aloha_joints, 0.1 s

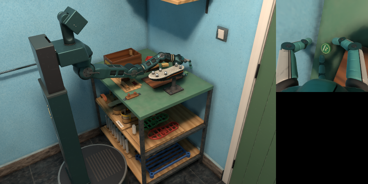R joints -4 63 39 -50 -34 -131, 849 -37 37, 59 -25 -77, -72 28 -64, 66, tips 0 -41 152, 36 21 152, -36 21 153. Torso joints 456. Base. Camera -256 -1260 913, 40 73 -55, 86 -51 -5
[-0.068, 1.102, 0.683, -0.872, -0.596, -2.288, 0.45, 0.000, -0.041, 0.152, 0.036, 0.021, 0.152, -0.036, 0.021, 0.153, 0.456, 0.000, 0.000, 0.000]

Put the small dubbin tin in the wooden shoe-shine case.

[-0.067, 1.106, 0.663, -0.891, -0.583, -2.265, 0.45, 0.000, -0.042, 0.152, 0.037, 0.021, 0.152, -0.036, 0.021, 0.153, 0.456, 0.000, 0.000, 0.000]
